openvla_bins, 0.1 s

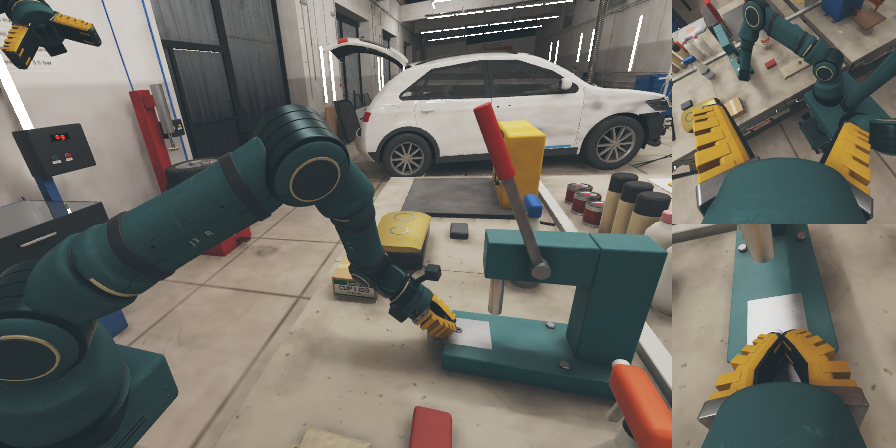R 225 204 660, 80 60 -1, -31 40 -86, 0. L -501 -315 591, 65 72 -24, -74 54 -40, 87. Camera 1405, -10 -92 -39

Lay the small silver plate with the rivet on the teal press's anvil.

130 128 127 128 128 128 0 128 128 128 128 128 128 254
